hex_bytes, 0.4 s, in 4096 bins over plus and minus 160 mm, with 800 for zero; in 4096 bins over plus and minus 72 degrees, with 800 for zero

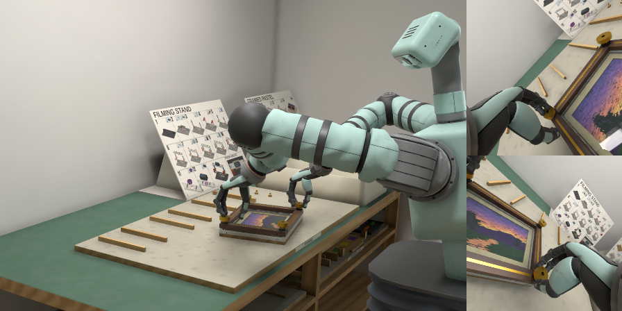R 200 494 1752, -1 100 1, -70 -1 71, 17, tips 7 26 103, 21 54 105, 3 57 105. L 17 481 1600, -2 100 1, 90 2 -43, 33, tips 12 -16 105, 20 -62 106, 5 -62 105. Base. Camera 560, 1 20 98, 100 -4 0

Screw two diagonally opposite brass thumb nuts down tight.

7FB7FC7E8800800800C3B77067D8B38298D084D7F48FE86A8008008008008008008E2800800800800800800800800800800800800
